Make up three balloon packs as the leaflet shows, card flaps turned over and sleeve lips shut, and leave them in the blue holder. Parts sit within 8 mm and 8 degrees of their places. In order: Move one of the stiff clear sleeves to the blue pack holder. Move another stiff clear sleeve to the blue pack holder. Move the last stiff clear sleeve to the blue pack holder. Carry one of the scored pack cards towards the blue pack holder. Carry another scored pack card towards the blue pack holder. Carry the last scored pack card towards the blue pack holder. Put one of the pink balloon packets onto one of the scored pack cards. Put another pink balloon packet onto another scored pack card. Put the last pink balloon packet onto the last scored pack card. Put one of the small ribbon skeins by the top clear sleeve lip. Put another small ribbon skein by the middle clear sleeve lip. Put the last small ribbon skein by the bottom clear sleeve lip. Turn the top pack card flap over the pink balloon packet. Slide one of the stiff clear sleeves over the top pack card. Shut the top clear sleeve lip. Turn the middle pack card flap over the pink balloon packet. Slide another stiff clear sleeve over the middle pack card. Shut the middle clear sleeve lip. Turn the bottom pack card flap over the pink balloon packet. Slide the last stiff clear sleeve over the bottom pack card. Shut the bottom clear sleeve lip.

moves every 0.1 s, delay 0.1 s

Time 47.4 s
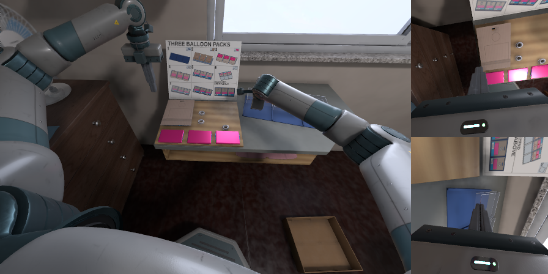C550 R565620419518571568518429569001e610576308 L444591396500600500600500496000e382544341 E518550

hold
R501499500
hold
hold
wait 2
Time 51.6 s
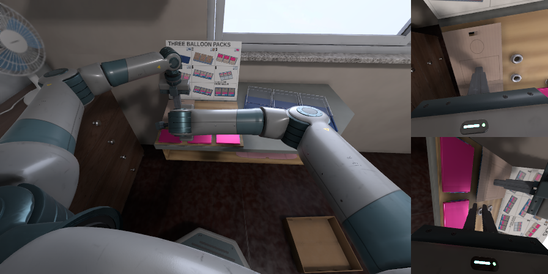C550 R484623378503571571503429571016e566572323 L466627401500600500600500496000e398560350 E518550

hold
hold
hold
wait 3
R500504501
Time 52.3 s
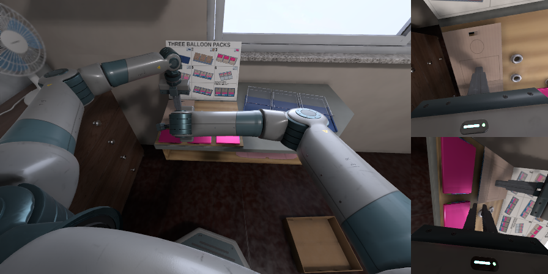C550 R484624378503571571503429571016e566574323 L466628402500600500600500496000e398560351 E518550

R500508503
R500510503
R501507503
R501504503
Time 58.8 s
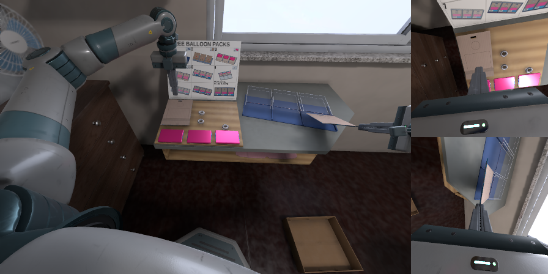C550 R650603353512569571511428568000e665554223 L465598402500600500600500496000e397547352 E518550

hold
hold
hold
hold
hold
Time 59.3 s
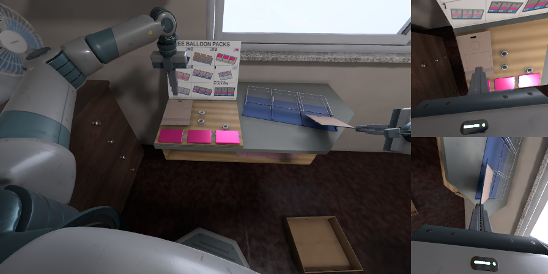C550 R651606354513569571511428568000e665556224 L465598402500600500600500496000e398547352 E518550

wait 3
R498498500 L498499499
hold
hold
L499500500
R499499499
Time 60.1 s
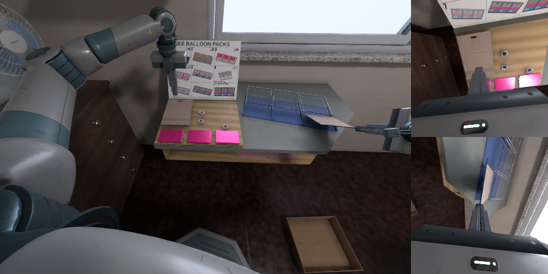C550 R651606355513569571511428568000e665556224 L465598402500600500600500496000e397547351 E518550

hold
hold
R500502505
R502505510499500500500
R502506513
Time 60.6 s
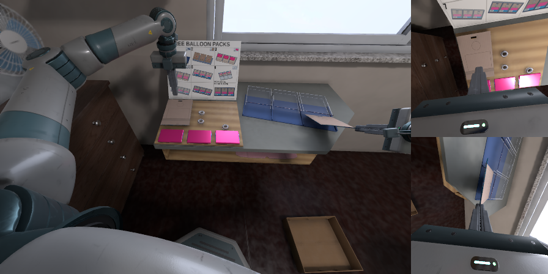C550 R651606355513569571511428568000e665556226 L465599402500600500600500496000e397547352 E518550

R502505511
R502503507
R502502504
R504503502501500500500
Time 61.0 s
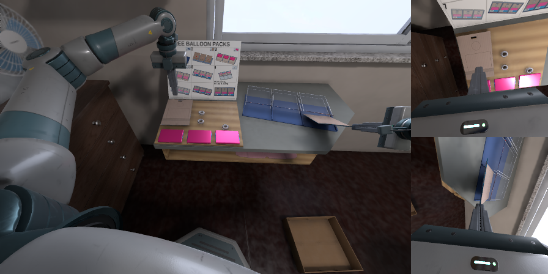C550 R652609359512570571511428569000e664557228 L465599402500600500600500496000e397547351 E518550

R504505501502500500500
R500510500503502500500
R495516498503504499500
R488526494502507500500e498511506
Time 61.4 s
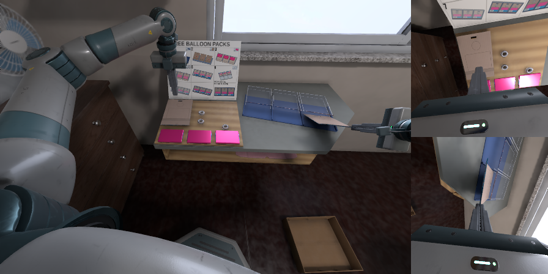C550 R653611360513569572512427568000e664558229 L465599402500600500600500496000e397547351 E518550

R485535491500507500500e498512507 L499499499
R487540491498506500500
R492538493498503500500
R496527496
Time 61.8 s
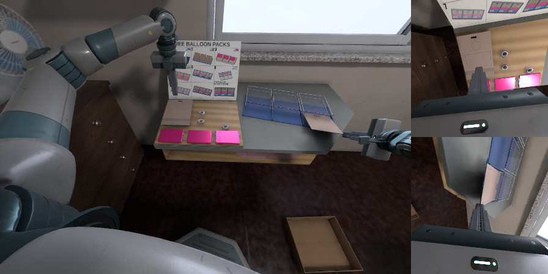C550 R649621358518568571517427566000e664562230 L465599402500600500600500496000e397547351 E518550

hold
R500503498499500500500
hold
R500499499
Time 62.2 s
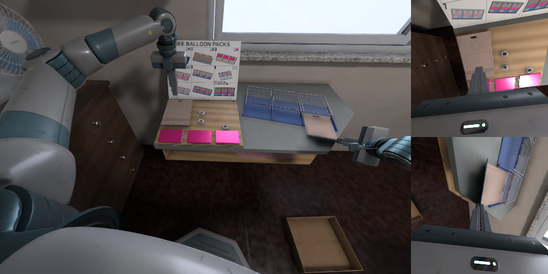C550 R648628357519569570517428567000e663564231 L465599402500600500600500496000e397547351 E518550

hold
hold
R499499500500500500516
hold
hold
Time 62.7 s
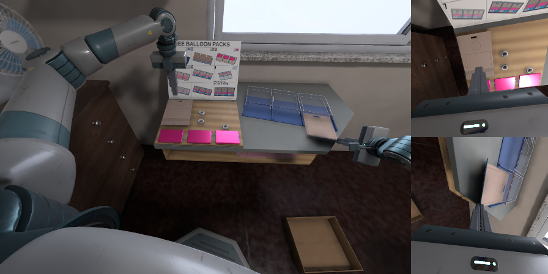C550 R649628357519569570517428567000e663564231 L465599402500600500600500496000e397547351 E518550

hold
R499499496
R497499490
R495496483
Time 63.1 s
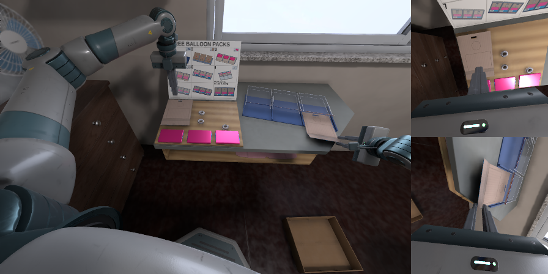C550 R648628357519569569517428567016e663564231 L465599402500600500600500496000e397547351 E518550

R493491476
R488481475
R479469479
R465468488500499500500
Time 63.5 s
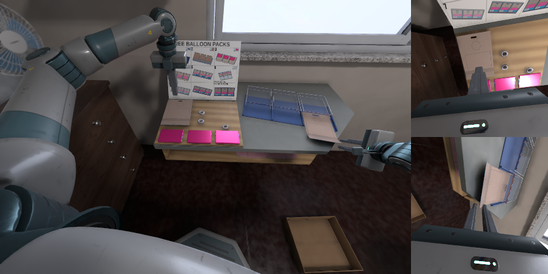C550 R646625349519569570517428567016e664562224 L465599402500600500600500496000e397547351 E518550

R449477499500498500500
R438489507500497500500e496507536
R432496511500497500500e493511547
R431498512500497500500
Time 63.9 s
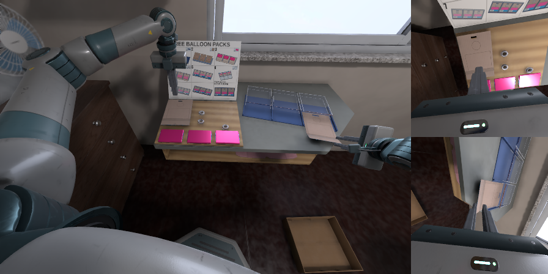C550 R630618349517569570516428567016e663563232 L465599402500600500600500496000e398547352 E518550

R430498512
R430498512499497500500
R430498512e479514563
R430498512500497500500
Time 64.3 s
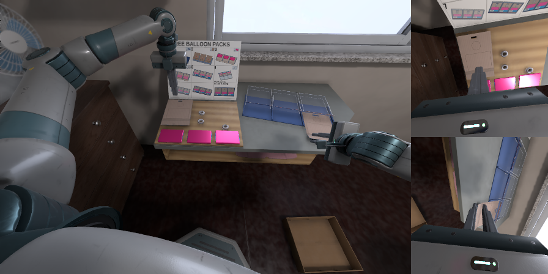C550 R606618353515570570514428568016e658569251 L465599402500600500600500496000e397547351 E518550

R430498511500497500500
R430499511
R430498511500497500500
R430498512e457513562
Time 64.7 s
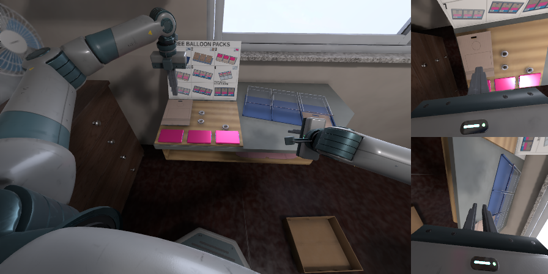C550 R586618356513570570512428569016e651572267 L465599402500600500600500496000e398547351 E518550

R430498511500497500500e454510559
R430498511
R431498511500497501500
R431498511500497501500
